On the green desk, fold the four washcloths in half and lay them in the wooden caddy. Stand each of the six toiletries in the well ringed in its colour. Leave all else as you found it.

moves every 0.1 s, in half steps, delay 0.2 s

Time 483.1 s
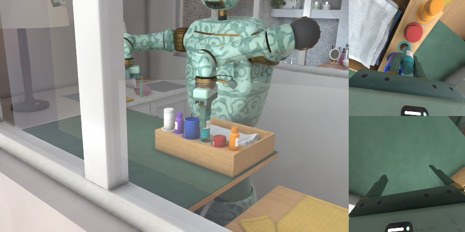C518 R449599618500600500600500509110e433551688 L525599529500600500460500408029e592524511

L502504506
hold
hold
L500500500
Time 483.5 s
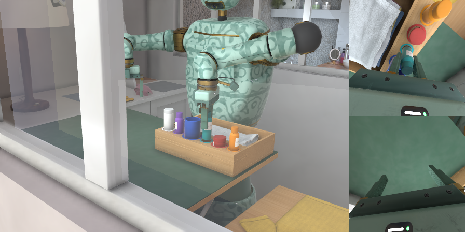C518 R449599618500600500600500509110e433551688 L527601530500600500460500408029e593527510

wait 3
L503500500
hold
L500502500
L500504500
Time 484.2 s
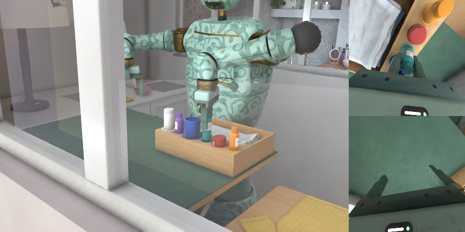C518 R449599618500600500600500509110e433551688 L527602530500600500460500408029e593527510

L500508500
L501508502
L501506502
hold
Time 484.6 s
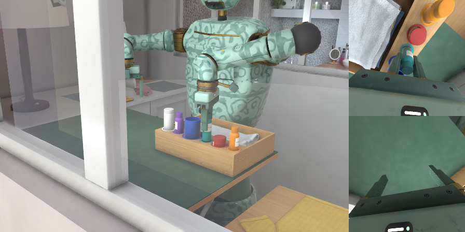C518 R449599618500600500600500509110e433551688 L527603530500600500460500408029e593527510

hold
hold
L500502500
L500506500
L501508502500500500497
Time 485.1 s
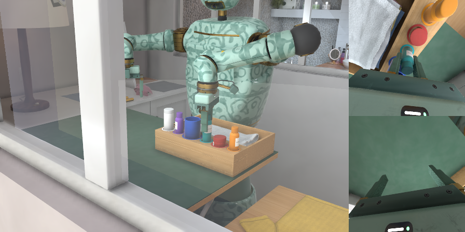C518 R449599618500600500600500509110e433551688 L527604530500600500460500408029e592528510

L501510502500500500497
L501512502500500500497
L500512500501500502497
L500508500501500502497
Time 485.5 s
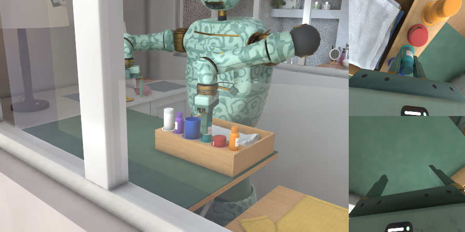C518 R449599618500600500600500509110e433551688 L527606530500600500460500408029e592529510

L501504502
L501502502
hold
hold
